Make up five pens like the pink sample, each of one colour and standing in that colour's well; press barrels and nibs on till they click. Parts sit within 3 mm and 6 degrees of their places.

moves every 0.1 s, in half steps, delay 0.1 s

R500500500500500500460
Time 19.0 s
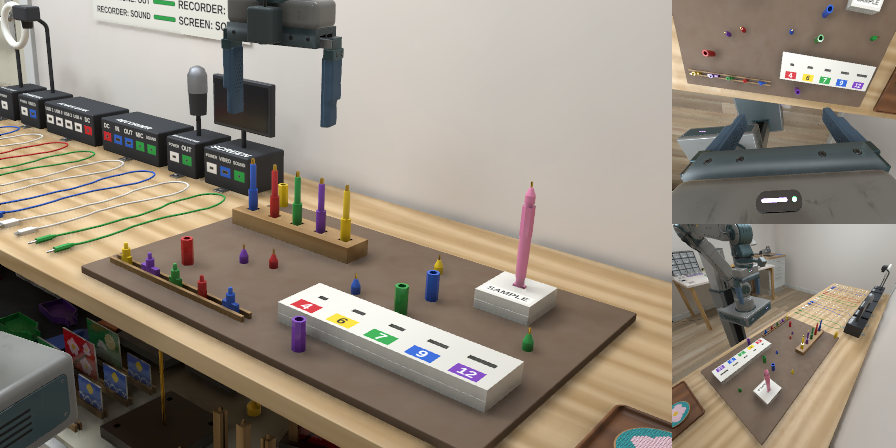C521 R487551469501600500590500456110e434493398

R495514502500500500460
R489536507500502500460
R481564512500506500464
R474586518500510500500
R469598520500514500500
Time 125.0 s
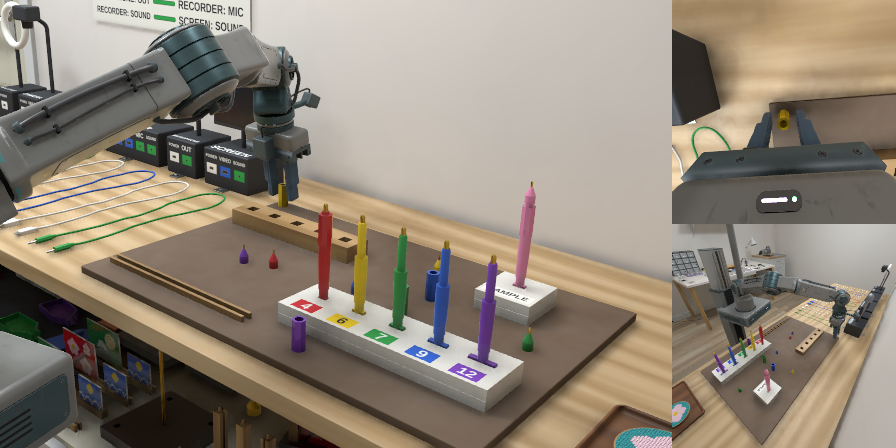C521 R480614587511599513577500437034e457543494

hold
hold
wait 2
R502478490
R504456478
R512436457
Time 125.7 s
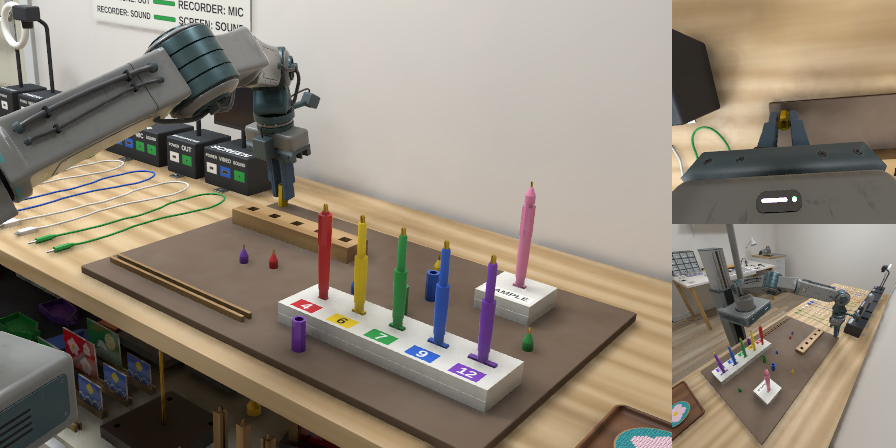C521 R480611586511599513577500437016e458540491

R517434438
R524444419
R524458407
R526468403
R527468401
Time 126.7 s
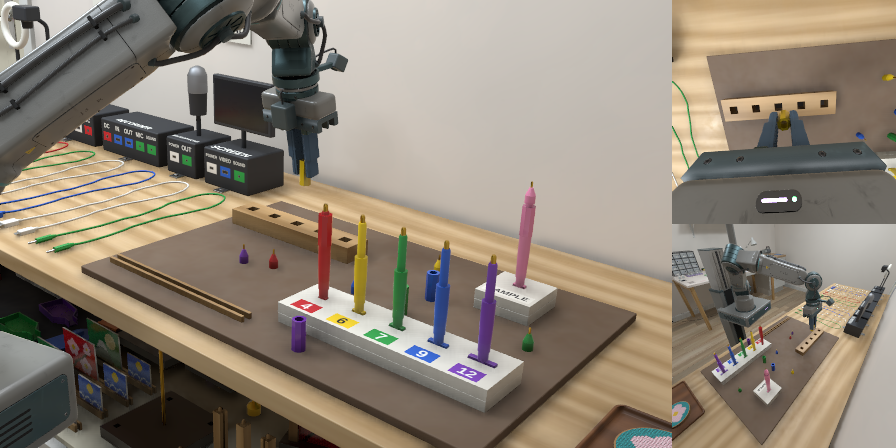C521 R493589541511598514578500437016e465513446

R528470402e482464418
R526468403
R526468403
R528470404
R528470404
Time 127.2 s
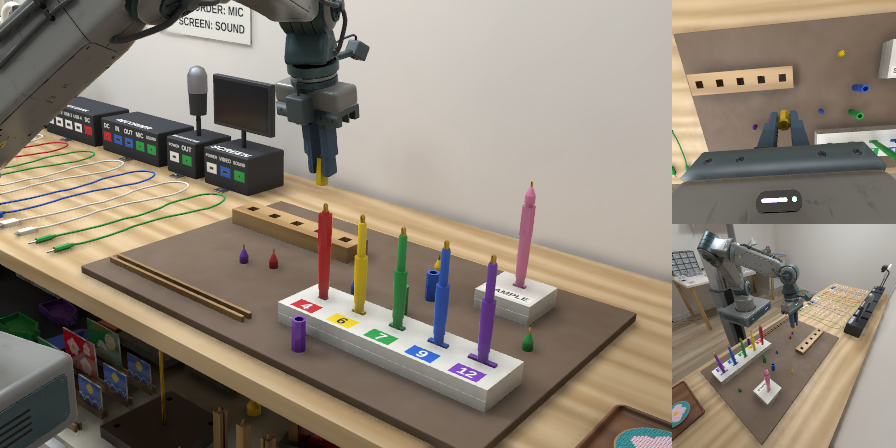C521 R500580515511598514578500437016e460505425

R526468403
R526468403
R526470403
R528472404
R527482405
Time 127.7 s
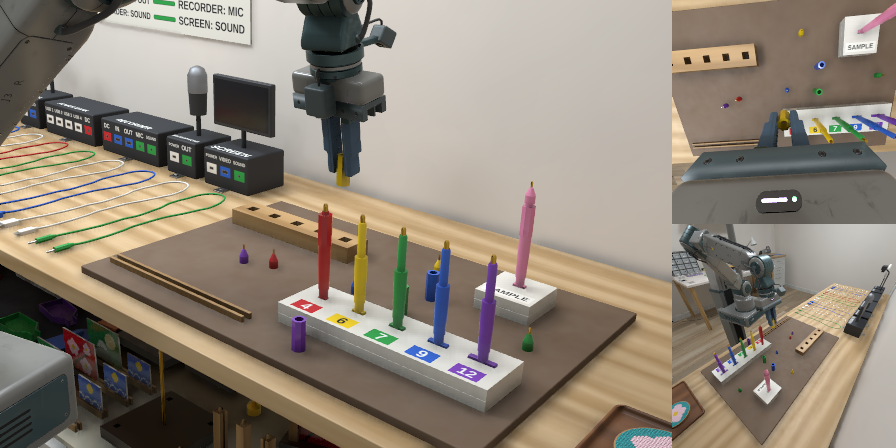C521 R507572489511598514578500437016e452502406

R526492409
R520502429
R514508452
R507508477
hold
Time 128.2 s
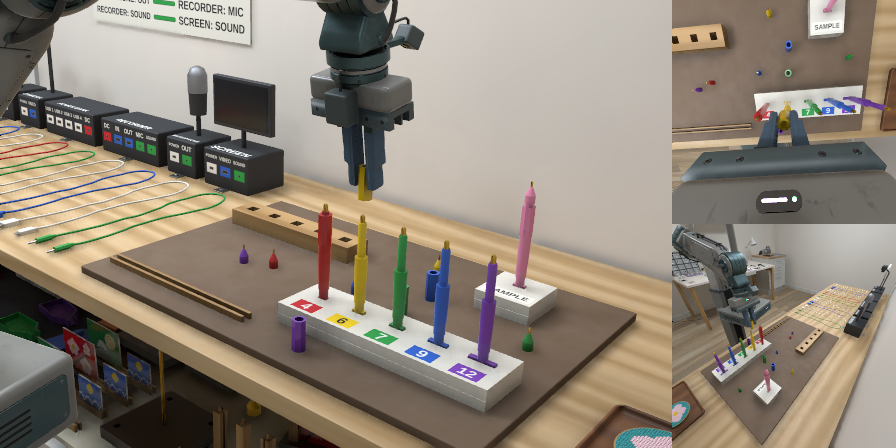C521 R513571471511599513577500437016e448503397

hold
hold
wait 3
R498502499
R495504496
R495506496
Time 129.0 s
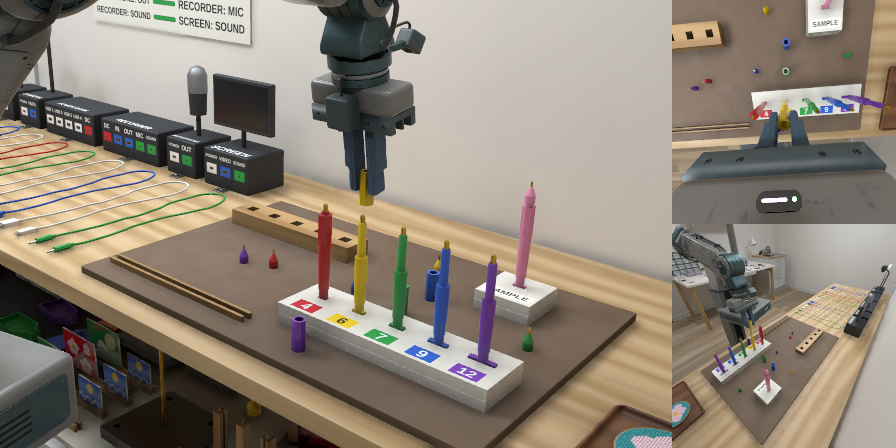C521 R512572470511599513577500437016e448503396

R495508496
R497512497
R499512497
R500512500
R499512502
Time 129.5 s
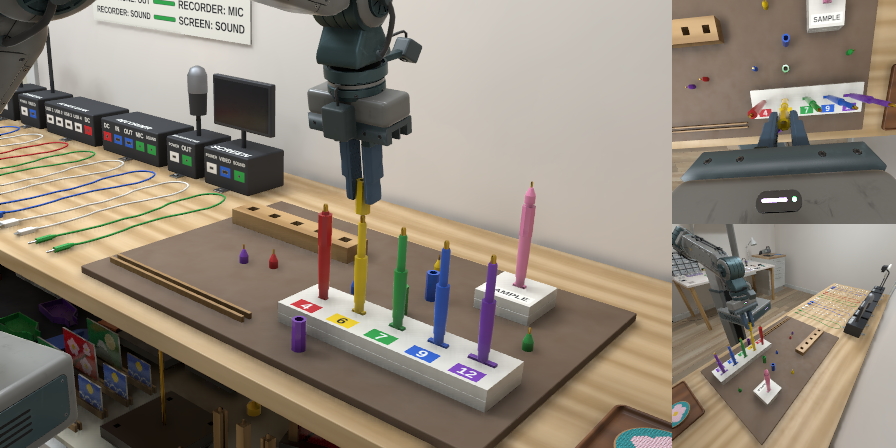C521 R512575469511599513578500437016e448503396

R500512500
R500512500
R498512499
R498512499
R500508500
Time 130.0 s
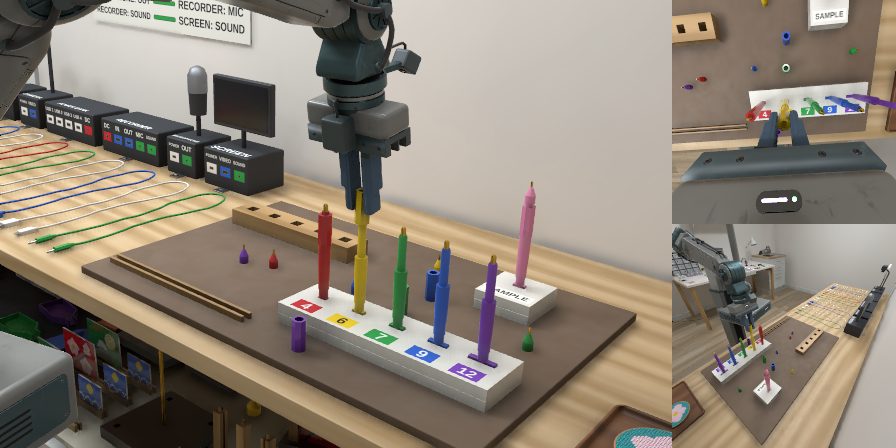C521 R511578469511599513577500437016e449504395

hold
hold
R500500500
hold
R500506500
R500520500
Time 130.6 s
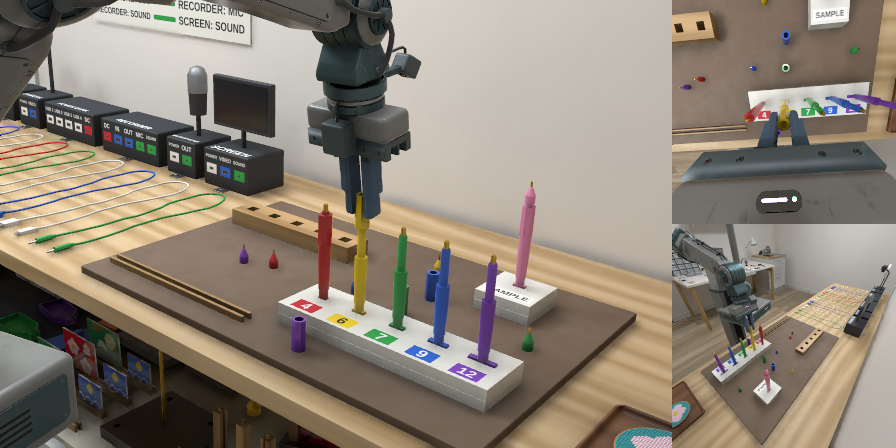C521 R512579469511599513577500437016e449504395

R500534500
R500540500
R498538499
R498526499
R500512500
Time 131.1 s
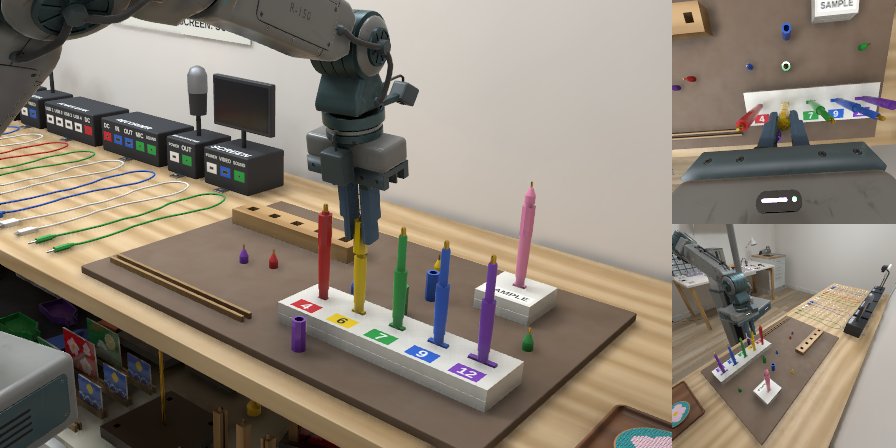C521 R511588469511599513577500437016e452507395

hold
R500500500
hold
hold
R500500500500500500518
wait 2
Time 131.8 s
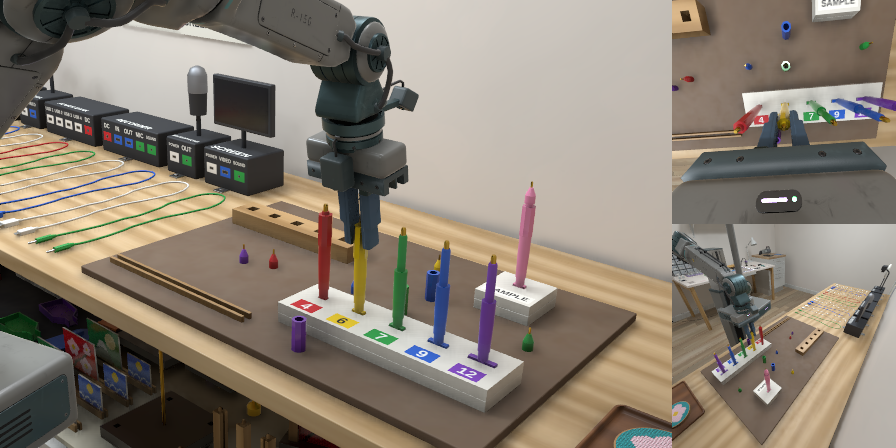C521 R512588469511599513577500437034e452507395

hold
R500490500
R500466500
R501438503
R506414507
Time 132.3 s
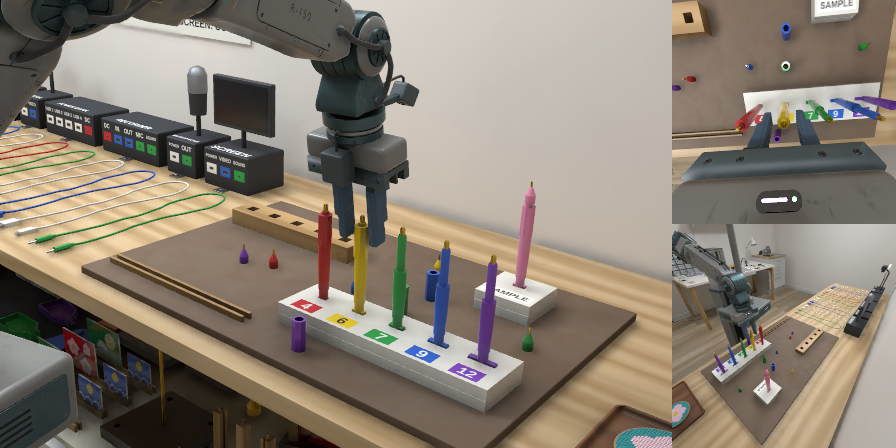C521 R512584469511599513578500437034e450505395

R515430516496500505500
R526498527487500512500
R536568535478500519500
R537598537473500520500
R534598534476500519500
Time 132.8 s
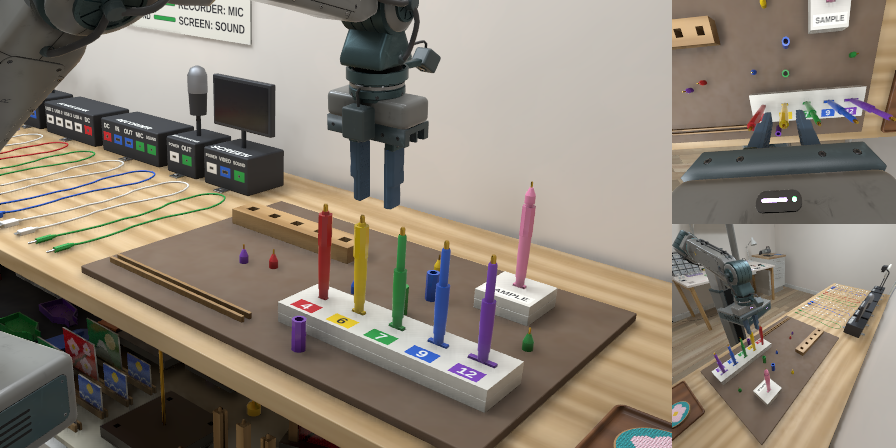C521 R518582475501600502577501437034e463512410

R532594533478500518500
R530586528482500515500
R523566524489500507500
R515542516
R506518507498500499500
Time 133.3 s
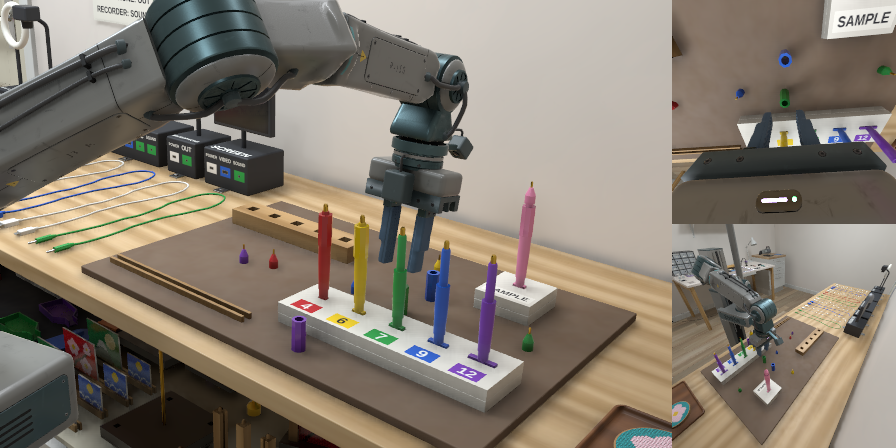C521 R525603483489598487577500437034e476527425

R502506501500500500500
hold
R500498500
R500502500
R500512500
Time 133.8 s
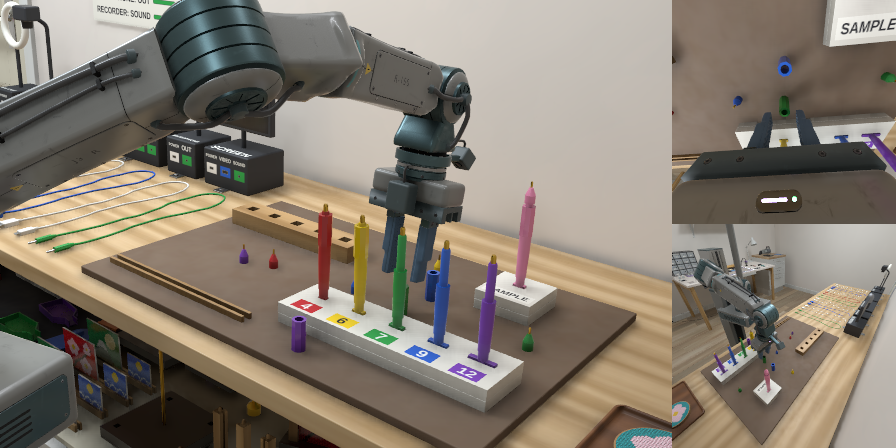C521 R526605483489598487577500437034e476528425

R499524497
R501530498
R501530498
R500528500
R500522500
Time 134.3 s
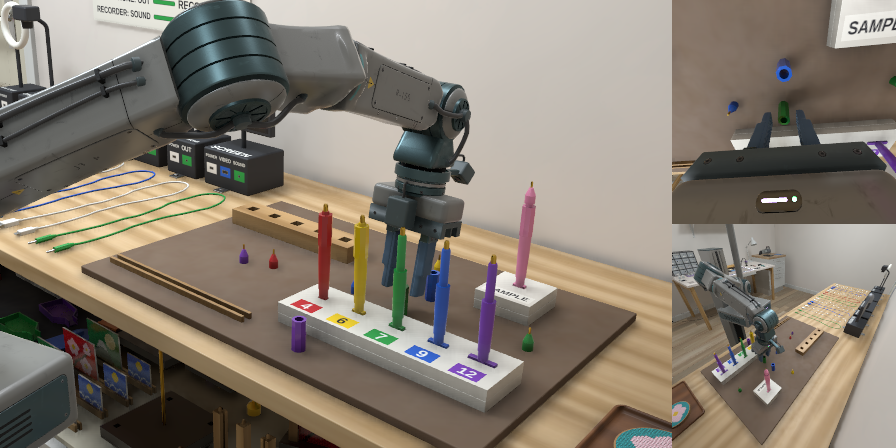C521 R526611483489598487577500437034e478531425

R500512500
hold
hold
R500500500500500500466
hold
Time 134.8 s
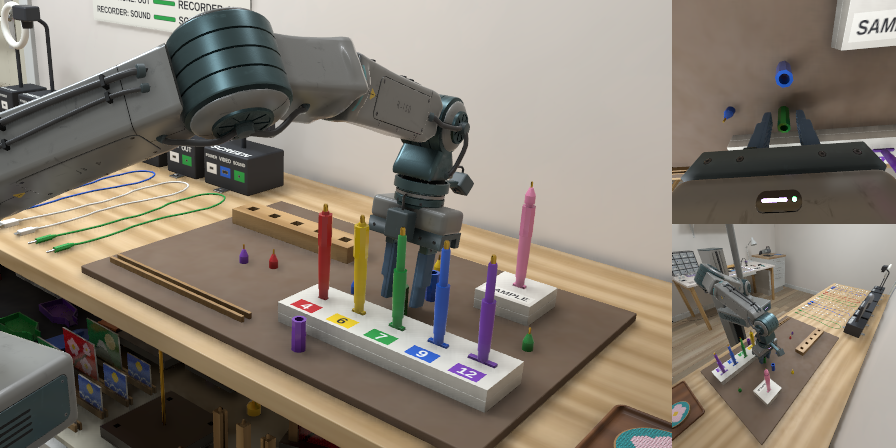C521 R526614483489598487577500437016e478532425

hold
hold
hold
hold
R500478496
R499452491
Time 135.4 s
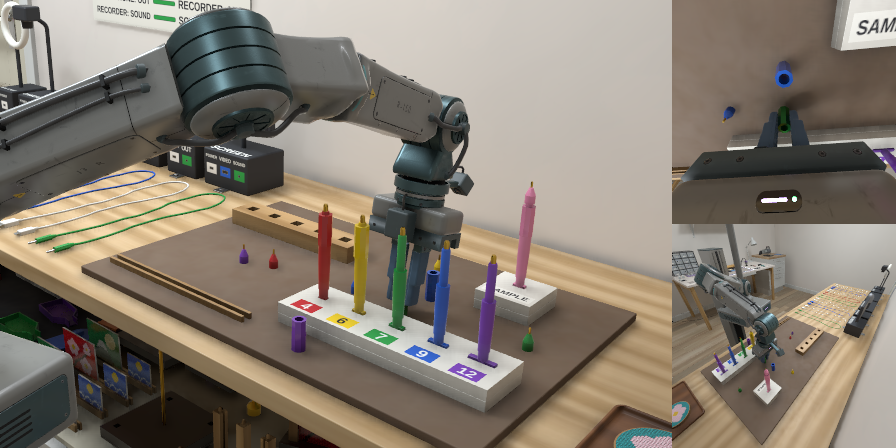C521 R526614483489598487577500437016e478531425

R497424484
R498408478
R498398476
R499398474
R499398474
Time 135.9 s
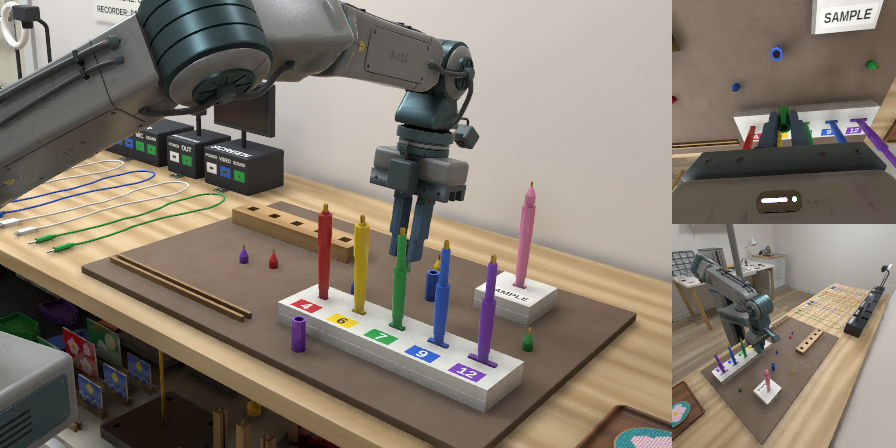C521 R525591478489599487577500437016e471520421

R498402471
R497418456
R498442444
R498474444
R498498454
